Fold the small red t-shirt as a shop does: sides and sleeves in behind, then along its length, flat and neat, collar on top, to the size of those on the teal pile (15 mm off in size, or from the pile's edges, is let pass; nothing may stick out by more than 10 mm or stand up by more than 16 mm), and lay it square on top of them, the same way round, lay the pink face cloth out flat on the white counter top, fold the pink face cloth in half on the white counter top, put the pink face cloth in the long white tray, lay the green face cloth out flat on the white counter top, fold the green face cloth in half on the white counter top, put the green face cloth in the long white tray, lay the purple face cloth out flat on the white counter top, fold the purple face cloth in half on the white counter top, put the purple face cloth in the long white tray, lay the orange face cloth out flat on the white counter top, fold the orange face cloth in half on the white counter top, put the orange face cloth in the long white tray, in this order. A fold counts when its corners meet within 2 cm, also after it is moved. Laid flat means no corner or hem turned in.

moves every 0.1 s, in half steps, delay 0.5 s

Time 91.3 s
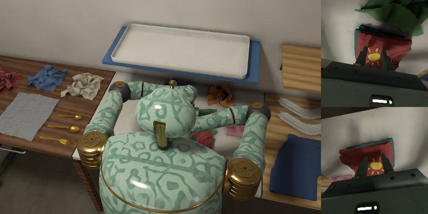C548 R515785435503598520401500517038e584715428 L520784463498599487599500484038e450715464

R501530498e491502503 L501530498498500501497
R500522500e493500502 L500522500
R500510500
L498502499
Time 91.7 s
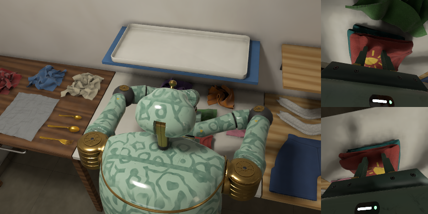C548 R517791435504598522401500516040e586719427 L522791463498599486599500484041e453720463

hold
hold
hold
L500500500500500500503
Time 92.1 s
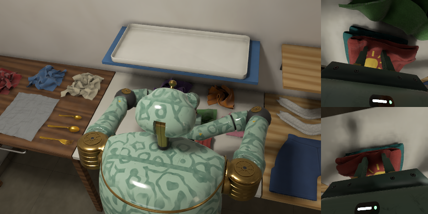C548 R517796435504598522401500516040e584719427 L522795463497599484599500484038e454723462

hold
L500500500500500500497
hold
hold
hold
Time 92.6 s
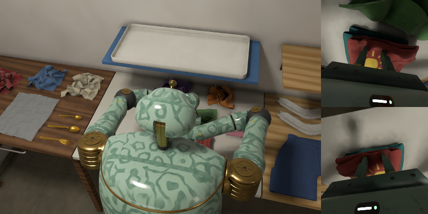C548 R517796435503598522401500516040e584719427 L522795463497599485599500484039e454723462

hold
hold
L501500498500500500503
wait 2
L500500500500500500497
hold
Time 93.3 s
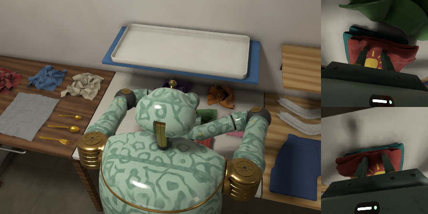C548 R517796435503598522401500516040e584719427 L522795463497599484599500484038e454723462

hold
hold
hold
hold
